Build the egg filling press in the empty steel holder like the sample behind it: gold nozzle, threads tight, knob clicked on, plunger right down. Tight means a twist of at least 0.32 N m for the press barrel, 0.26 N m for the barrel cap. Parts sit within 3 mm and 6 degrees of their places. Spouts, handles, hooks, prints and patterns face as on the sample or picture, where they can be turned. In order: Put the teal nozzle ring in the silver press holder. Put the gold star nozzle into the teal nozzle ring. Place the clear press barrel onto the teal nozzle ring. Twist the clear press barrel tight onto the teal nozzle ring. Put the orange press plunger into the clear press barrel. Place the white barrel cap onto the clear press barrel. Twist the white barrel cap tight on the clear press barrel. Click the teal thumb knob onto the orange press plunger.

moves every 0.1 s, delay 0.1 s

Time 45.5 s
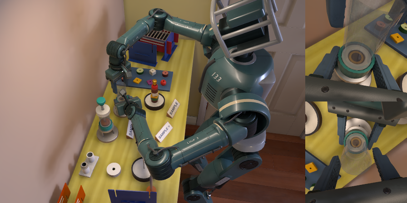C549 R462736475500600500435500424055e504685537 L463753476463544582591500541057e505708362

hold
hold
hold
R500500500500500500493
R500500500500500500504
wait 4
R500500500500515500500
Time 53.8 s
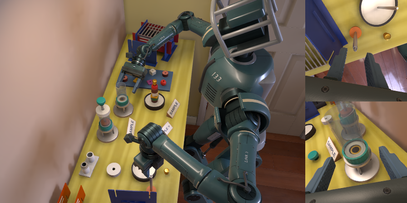C549 R466748483460543419411502545078e544712576 L499732369500600500570500571032e555680320

hold
hold
L500506500
L499512499
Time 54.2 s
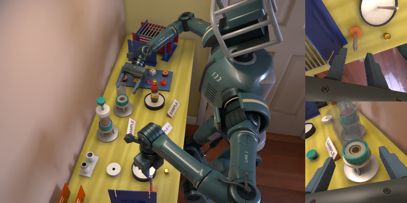C549 R466748483459542419410500545078e544713576 L499732369500600500570500571032e555680320

L499518499
L500522499e500512498
L500522499e499511499
L500520499e500506499
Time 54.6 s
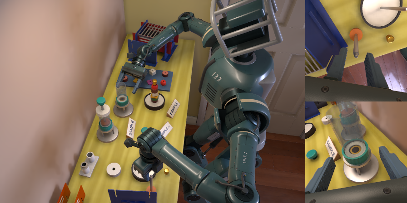C549 R466748483460542419411500545078e544713576 L498741368500600500570500571032e555683319

L500514500
L501508500
L500503500
L500501500
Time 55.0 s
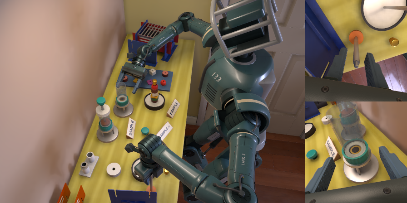C549 R466748483460542419410500545078e544713576 L498746368500600500570500571032e555684319

hold
hold
L500500500500500500468
hold
hold
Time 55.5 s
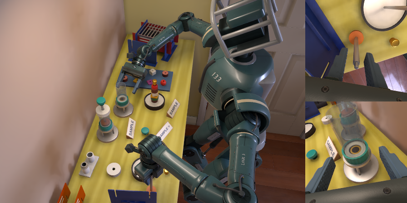C549 R466748483460542419410500545078e545713576 L498746368500600500570500571022e555684319

hold
hold
hold
L500495500
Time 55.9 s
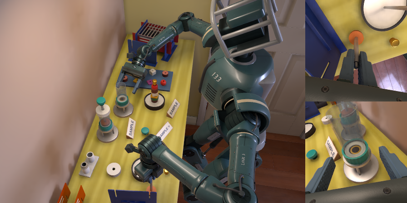C549 R466748483460542419410500545078e545713576 L498746368500600500570500571009e555684319

L500486500
L500474501
L500463501500499500500
L499454500500498500500
